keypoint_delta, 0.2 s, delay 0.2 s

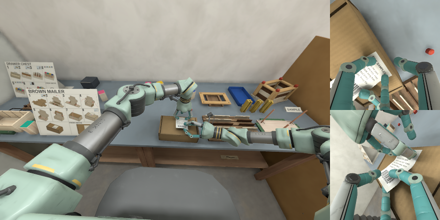R 124 520 388, -88 21 42, 24 97 3, 22, tips 0 -18 146, 16 9 146, -16 12 147. L 111 535 481, 1 99 10, 9 -10 99, 44, tips 0 30 146, 26 -15 147, -26 -15 147. Base. Head 3 45. Camera 631, 0 71 71, 100 0 0

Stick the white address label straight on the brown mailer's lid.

R566492476499496500501504501t500500500i500500500m495497500 L500506499501499506500501497t500500500i501500501m498498501 B500500500 E499500
